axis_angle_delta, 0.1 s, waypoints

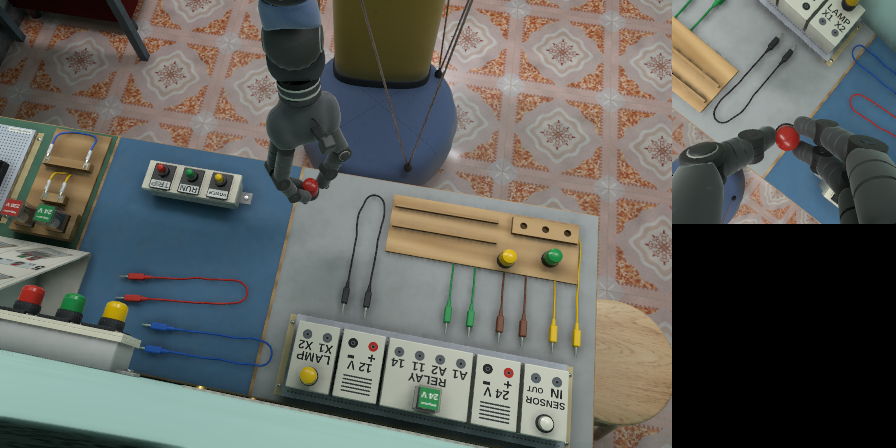R 651 -114 154, 32 7 -95, 50 -86 11, 17, tips 0 -19 176, 15 20 178, -15 21 178. Base. Camera 1008 -26 949, -34 -5 -94, -9 100 -2

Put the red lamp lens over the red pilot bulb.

position: -1.6 -9.6 -0.3; rotation: -0.96 0.29 0.00 0.7; gripper: 0.2; thumb: 0.0 0.8 -0.3; index: 0.0 -0.6 -0.2; middle: 0.0 -0.6 -0.2
base: 0.0 0.0 -0.1
